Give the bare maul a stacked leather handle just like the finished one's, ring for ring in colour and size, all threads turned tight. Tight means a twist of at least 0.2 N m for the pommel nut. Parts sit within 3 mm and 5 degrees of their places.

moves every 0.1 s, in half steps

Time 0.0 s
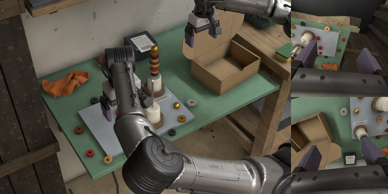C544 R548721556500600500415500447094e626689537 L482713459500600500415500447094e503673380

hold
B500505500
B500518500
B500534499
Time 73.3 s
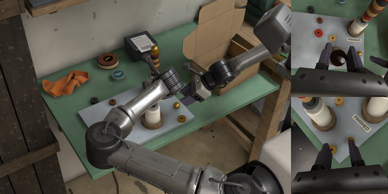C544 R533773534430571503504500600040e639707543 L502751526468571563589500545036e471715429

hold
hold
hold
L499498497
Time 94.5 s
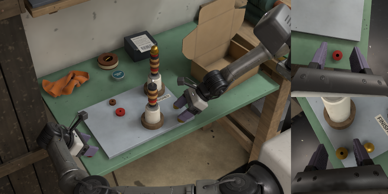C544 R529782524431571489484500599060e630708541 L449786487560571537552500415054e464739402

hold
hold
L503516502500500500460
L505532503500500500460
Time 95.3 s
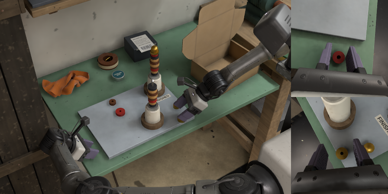C544 R529782524431571489484500599060e630708541 L450793487560571537552500415031e465742403

L500500500500500500465
hold
hold
hold
L500490500
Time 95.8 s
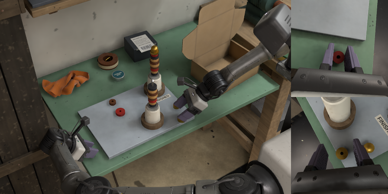C544 R529782524431571489484500599060e630708541 L450793487560571537552500415026e465742403

L503478502500498500500
L515458510500496500500
L528444519500494500500
L543430529500490500500e491468484
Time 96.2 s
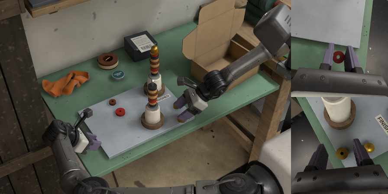C544 R529782524431571489484500599060e630708541 L454783490559571539555500417026e464739401

L555426537501486498500e492464483
L562424541501484498500
L565428543500484500500
L567426544500482500500
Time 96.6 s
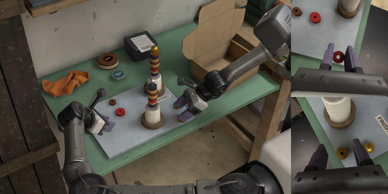C544 R529782524431571489484500599060e630708541 L467768499553571546565500424026e463732399

L568428543500480500500
L568428543501480498500
L568430543501482498500
L568430543500482500500
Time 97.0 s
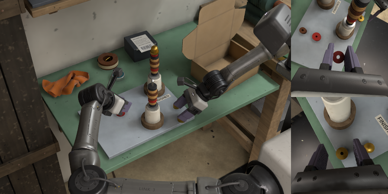C544 R529782524431571489484500599060e630708541 L482752508547571553575500434026e463726401

L568432543500482500500
L568432543500484500500e506460538
L566434542500486500500e508454539
L558444536500490500500
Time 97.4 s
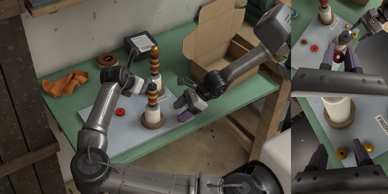C544 R529782524431571489484500599060e630708541 L494740516541571557581500442026e464717409

L549456528501494498500
L534470518501496498500
L519482511
L508490506
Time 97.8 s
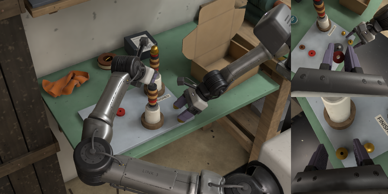C544 R529782524431571489484500599060e630708541 L502732520539571559583500445026e465713414

hold
L500500500
hold
L502502501
L506500509
L512500515
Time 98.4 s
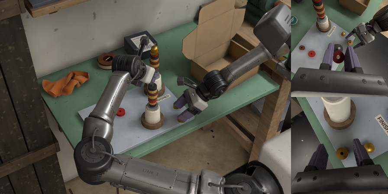C544 R529782524431571489484500599060e630708541 L503732521539570559583500445026e466713415

L516500520
L514502519
L510504514
L504508508
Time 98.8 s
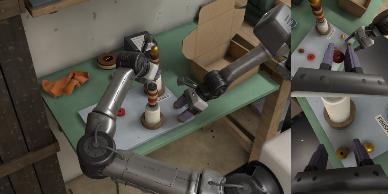C544 R529782524431571489484500599060e630708541 L505733525539571559583500445026e467713419

L502514504
L500518500
L500524500
L500526500
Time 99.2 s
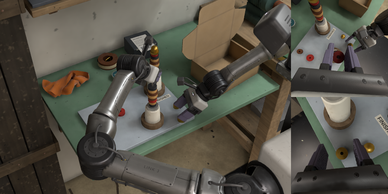C544 R529782524431571489484500599060e630708541 L506736525539570559583500445026e467715419

L500518500
hold
hold
L501502498
L501494498
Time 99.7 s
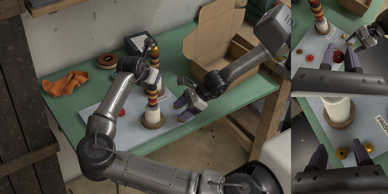C544 R528782524431571489484500599060e630708541 L506737525539570559583500445026e467715419

L502490501
L499492502
L500508500
L501518498
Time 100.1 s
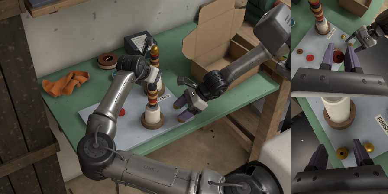C544 R528782524431571489484500599060e630708541 L506737525539570559583500445026e467715419

L500514500
hold
hold
hold
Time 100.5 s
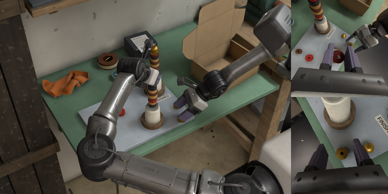C544 R529782524431571489484500599060e630708541 L506739525539571559583500445026e467716419

L500506500
L500512500
L500516500
L500516500
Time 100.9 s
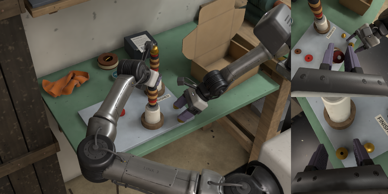C544 R529782524431571489484500599060e630708541 L506741525539570559583500445026e467717419

L500512500
hold
hold
hold
R500516500500500500460 L500500500500500500513
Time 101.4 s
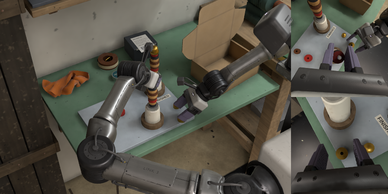C544 R529782524431571489484500599060e630708541 L506742525539570559583500445026e467718419

R500532500500500500460
R500536500500500500460
R500528500
R500516500500500500460
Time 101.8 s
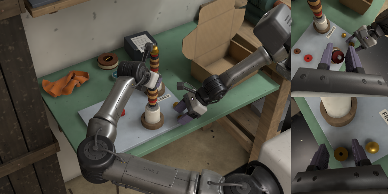C544 R528788524431571489484500599054e630714542 L506742525539570559583500445031e467718419

R502506501500500500460
R500500500500500500460
hold
hold
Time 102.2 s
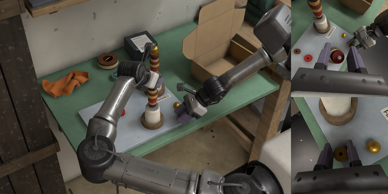C544 R529789524431571489484500599033e630715542 L506742525539570559583500445039e467718419

hold
R500490500 L496494492
R500476500 L487490484
R496454499e504462498 L471490471
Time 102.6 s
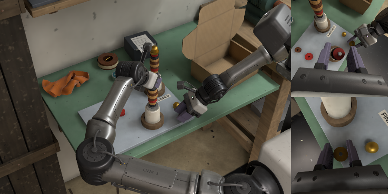C544 R529787524431571489484500599033e630713542 L505741524539570559583500445039e466717418

R491436499500502500500e497448493 L455500460
R485418497e495438489 L438520459
R482406495500502500500e499434487 L429540462
R478398497e502440487 L427560476
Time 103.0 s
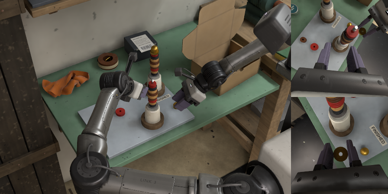C544 R526771523430571490485500599033e630701540 L492745516539570559583500445039e464720408

R477396499500502500500 L433576489
R474398499500504500500 L447588503
R468398501 L462590511e503532509
R460406499 L474582514
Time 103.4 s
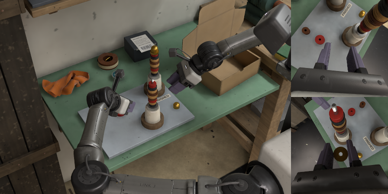C544 R519747523430571491487500599033e630692537 L480764516540570559583500445039e464728406

R452414499500502500500 L481566511
R449432497 L488546507
R451452498 L493528503
R461474498 L496512502
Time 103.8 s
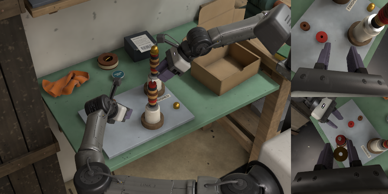C544 R509734523430571491488500599033e623689534 L478773517539570559583500445039e464733408

R475486498
R488494499 L500500500
hold
hold
hold
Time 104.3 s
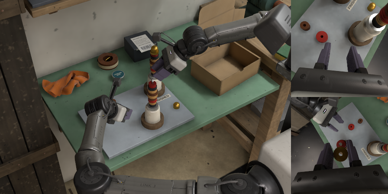C544 R507733522430571492488500599033e620689532 L478773517539570559583500445039e465733408

hold
R488500499
R478500497
R473500497
R475502498499502502500
